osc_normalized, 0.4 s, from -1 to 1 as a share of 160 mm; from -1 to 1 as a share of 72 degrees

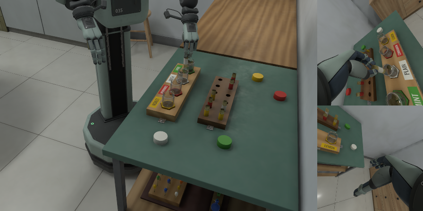R 493 -265 231, 0 0 -100, 100 0 0, 81, tips 13 -10 103, 18 89 104, 3 90 105, -11 90 102. L 499 90 155, -1 0 -100, -93 36 1, 10, tips 13 -29 105, 20 -52 105, 5 -51 105, -9 -34 52. Base. Camera 1320 -500 667, -69 39 -61, 48 88 3

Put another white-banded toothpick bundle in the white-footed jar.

[0.000, 0.000, 0.000, 0.000, 0.000, 0.000, -1.00, 0.000, 0.000, 0.000, 0.000, 0.000, 0.000, 0.000, 0.000, 0.000, 0.000, 0.000, 0.000, -0.003, 0.002, -0.026, -0.009, -0.012, -0.007, 1.00, 0.000, 0.000, 0.000, 0.000, 0.000, 0.000, 0.000, 0.000, 0.000, 0.000, 0.000, 0.000, 0.000, 0.000, 0.000]
